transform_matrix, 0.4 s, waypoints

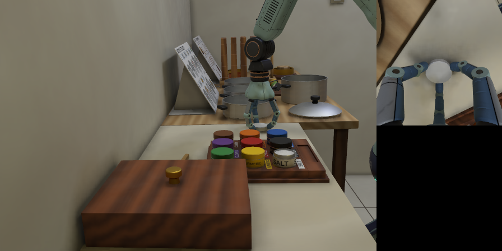R 360 -171 19, 1 0 -100, -35 94 0, 48, tips 0 -33 145, 27 16 145, -27 16 145. Base. Camera 299 1046 367, 23 -93 -27, -97 -23 -6
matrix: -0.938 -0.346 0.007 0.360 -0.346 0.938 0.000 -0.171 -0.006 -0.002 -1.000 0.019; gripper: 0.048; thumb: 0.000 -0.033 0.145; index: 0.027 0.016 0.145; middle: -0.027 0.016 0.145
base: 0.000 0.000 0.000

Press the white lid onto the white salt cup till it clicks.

matrix: -0.923 -0.384 0.008 0.351 -0.384 0.923 0.000 -0.130 -0.008 -0.003 -1.000 0.079; gripper: 0.033; thumb: 0.000 -0.010 0.136; index: -0.001 -0.002 0.130; middle: 0.001 -0.001 0.130
